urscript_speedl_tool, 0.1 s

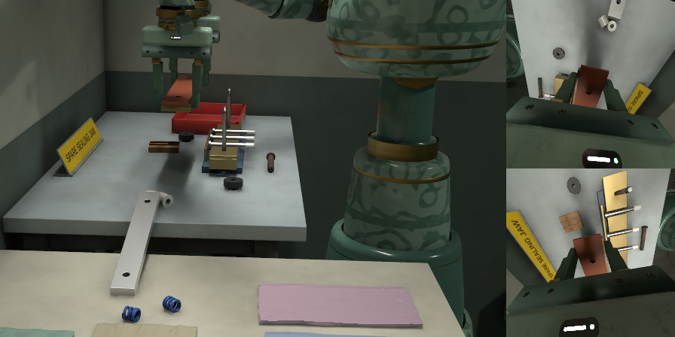R -117 248 1515, -1 100 0, 100 1 -1, 50. L -120 249 1292, 0 100 0, -100 0 2, 50. Base. Camera 1202, 1 27 96, 100 -3 0

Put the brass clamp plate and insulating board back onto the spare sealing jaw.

speedl(in_tool([0.109, 0.091, 0.003, 0.02, 0.01, -0.05]), a=5) # right
rq_move(163) # right
speedl(in_tool([-0.108, -0.094, -0.002, 0.02, -0.03, -0.04]), a=5) # left
rq_move(163) # left
set_base([0.000, 0.000, 0.00])
